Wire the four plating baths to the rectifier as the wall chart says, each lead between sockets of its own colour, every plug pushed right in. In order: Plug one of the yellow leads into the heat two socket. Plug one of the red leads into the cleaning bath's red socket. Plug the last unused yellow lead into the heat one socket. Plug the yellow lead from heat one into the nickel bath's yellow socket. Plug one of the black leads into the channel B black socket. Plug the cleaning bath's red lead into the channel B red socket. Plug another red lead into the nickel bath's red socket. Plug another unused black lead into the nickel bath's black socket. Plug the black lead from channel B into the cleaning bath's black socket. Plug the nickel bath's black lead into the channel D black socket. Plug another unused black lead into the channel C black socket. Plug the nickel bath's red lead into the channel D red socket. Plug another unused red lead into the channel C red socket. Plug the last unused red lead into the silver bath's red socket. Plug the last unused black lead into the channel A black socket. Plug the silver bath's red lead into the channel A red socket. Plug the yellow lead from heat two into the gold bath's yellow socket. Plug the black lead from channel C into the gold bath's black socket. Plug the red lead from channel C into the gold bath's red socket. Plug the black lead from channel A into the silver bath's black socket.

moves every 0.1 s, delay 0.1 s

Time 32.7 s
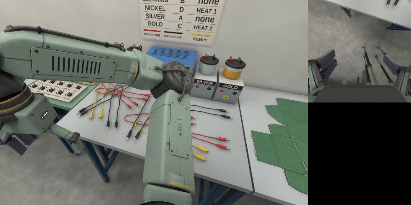C541 R442575298500600500600500492120e515553334

hold
B501502499
B502507495
B504513491
B507520486
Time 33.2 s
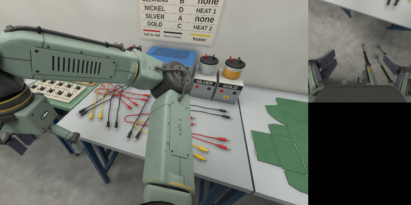C541 R442575298500600500600500492120e515553334

B510527482
B512533477
B513537475
B514540473
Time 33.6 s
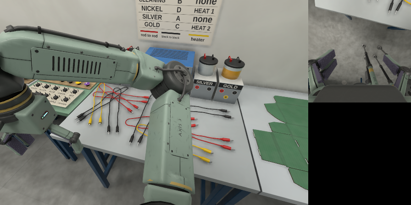C541 R442575298500600500600500492120e515553334

B515542471
B515542471
B515541472
B515540472
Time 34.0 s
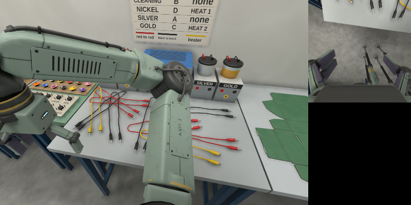C541 R442575298500600500600500492120e515553333

B513537474
B512534476
B510528481
B508523485
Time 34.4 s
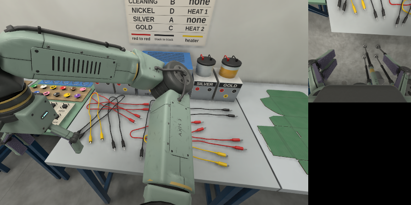C541 R442575298500600500600500492120e515553334

B505516489
B503510492
hold
hold
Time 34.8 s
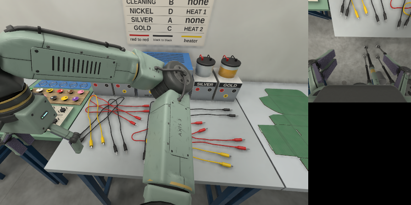C541 R442575298500600500600500492120e515553334

hold
hold
hold
R514503503500508500460e526488492
R528506506501516500460e552478483
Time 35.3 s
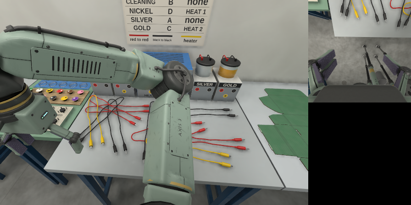C541 R442575298500600500600500492120e515553334

R540508509501520500460e567474473
R542509510501520500460e566478467
R543509510501520499460e560490469
R543509509501519499460e552503473
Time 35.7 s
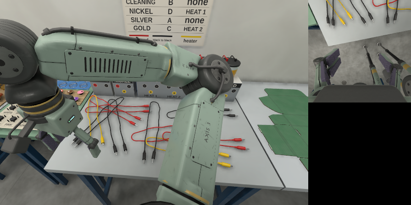C541 R456578301500600502595500468099e538544324

R543509510501519499460e549507471
R543509510501520499467e550499461
R544509510501520499500e547500458
R543509509501519499500e542505459
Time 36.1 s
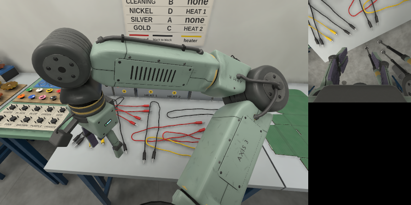C541 R474582304502600503582500443062e560545310

R543510510501520499500e539502453
R543509510501520498500e535500451
R543509510501519498500e529505455
R543509510500519498500e527503452
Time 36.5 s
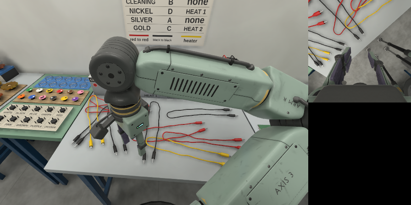C541 R492586308504600503563500422048e576546291

R543509510500520499500e520497449
R543509509501520498500e518499452
R543509509501519498500e515507460
R543510510501520498500e510501459
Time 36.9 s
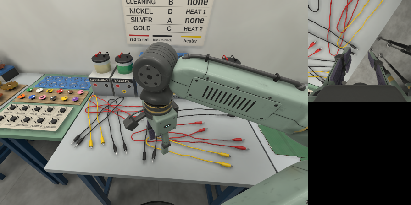C541 R509590312506600502539500408048e585547272

R543509510501520498500e505492456
R543508509501519498500e503494462
R544509510500520498500e503500471
R542509510500519499500
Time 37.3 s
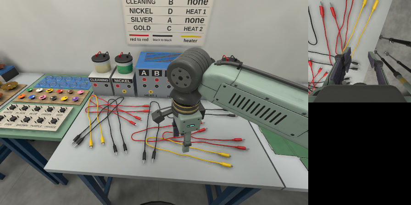C541 R528593316508600501512500401048e588547255

R543509510500519498500
R542510509501519498500
R537514506501517498500
R530517503500513499500
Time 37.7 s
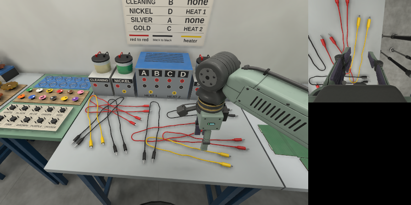C541 R545597319510599498484500401048e589549246

R519516500500507499500
R511512499
R505506499
hold
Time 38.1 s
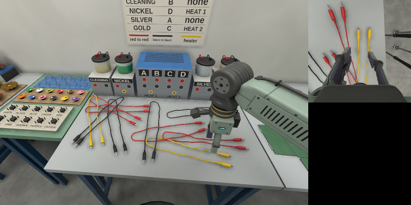C541 R554604320510599497472500404048e590553242

hold
R500500500500500500470
hold
hold
hold
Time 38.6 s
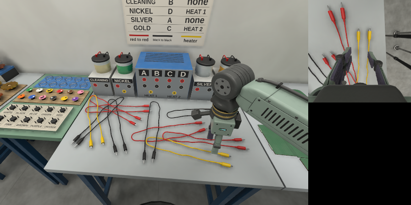C541 R555604319510599497472500404042e590553242

hold
hold
R501501500
R505507499e500501495
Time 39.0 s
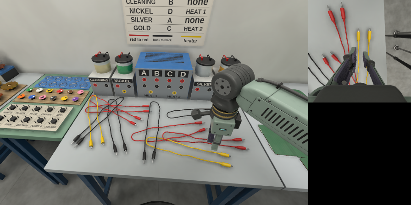C541 R555604319510599497472500404018e590553242

R511513499
R514516498501500501500
R515517498501500502500
R513518498
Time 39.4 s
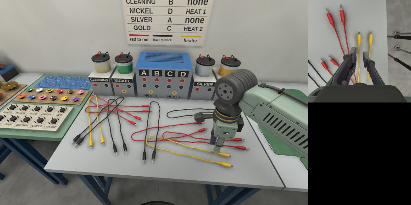C541 R558608319510599497472500404018e591556239

R511518499500501501500
R506513499
R503508499
hold
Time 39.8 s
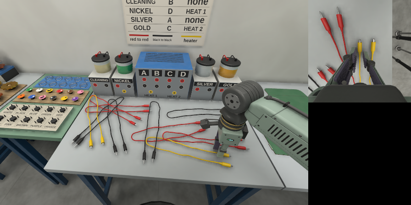C541 R563615318508600497471500404018e591561236

hold
R500500500501500501500
R500500500501500501482
R500500500500500500500
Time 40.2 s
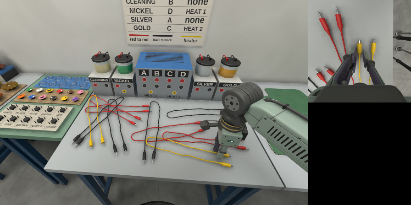C541 R563616318508600498471500404018e591562235

hold
hold
hold
hold
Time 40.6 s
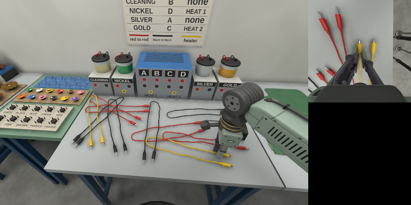C541 R563616318508600498471500404009e591562236

hold
hold
hold
hold
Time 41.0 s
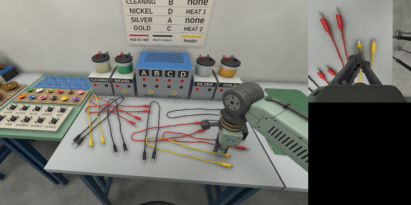C541 R563616318508600498471500404000e591561236

R500503500500500500513
hold
hold
hold
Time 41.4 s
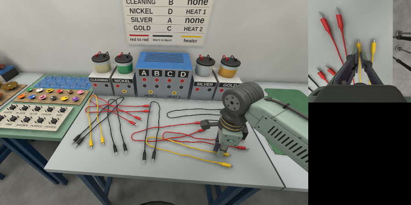C541 R563615318508600498471501404012e591561236

hold
hold
hold
R500485500
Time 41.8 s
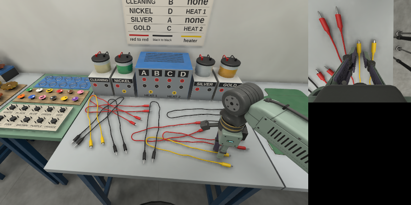C541 R563616318508600498471500404019e591562236

R498471501500500501529e497484501
R489462503
R479465506
R476478507
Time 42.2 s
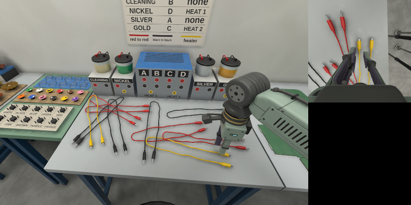C541 R561607319507600498471500404024e590556236

R480494506
R491506503
R500509500500500500500
R504507498
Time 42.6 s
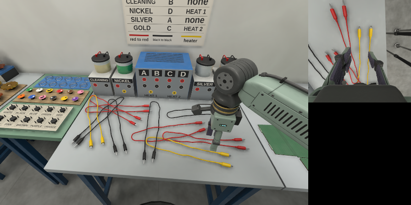C541 R554602321507600498471500404048e590553242

R503503499
hold
hold
hold
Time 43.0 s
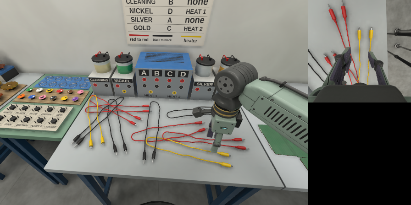C541 R555604321507600498471500404048e590554241

R500500500500500500470
hold
hold
hold
hold
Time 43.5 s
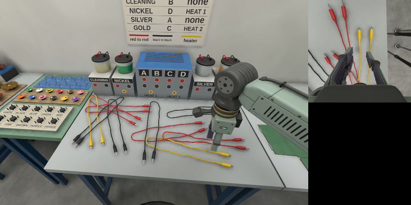C541 R555604321507600498471500404033e590554242

hold
hold
hold
R503504499
R509510498
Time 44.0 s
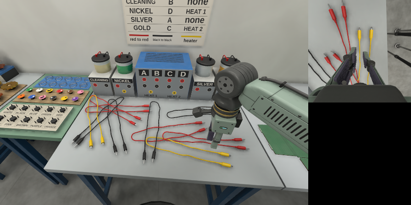C541 R555604321507600498471500404018e590554242

R513515497499499499500
R515517497
R514518496e501507490
R513519497
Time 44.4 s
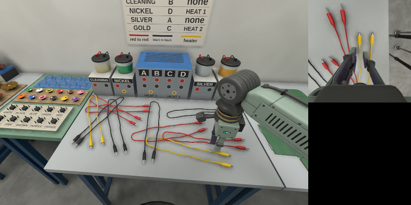C541 R559609320508600497472500404018e591557239

R508516498500499499500
R504511499
R501505499
hold
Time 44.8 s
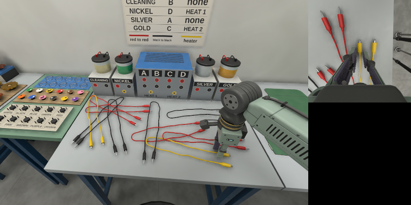C541 R563616319509600497473500404018e591560237

R500501500
R500500501500500500482
hold
R500500500
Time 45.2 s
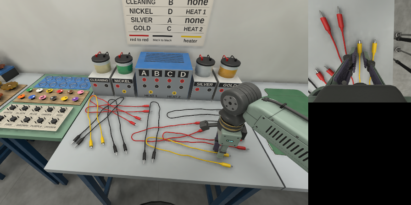C541 R563617319509600497473500404017e591561237

hold
hold
hold
hold
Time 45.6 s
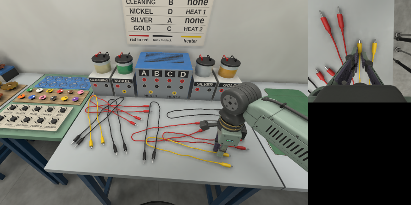C541 R563616319509600497473500404008e591561237

hold
hold
R500503500500500500516
hold
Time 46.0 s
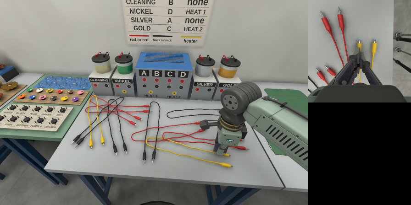C541 R563616319509600497473500404000e591560237

hold
hold
hold
hold
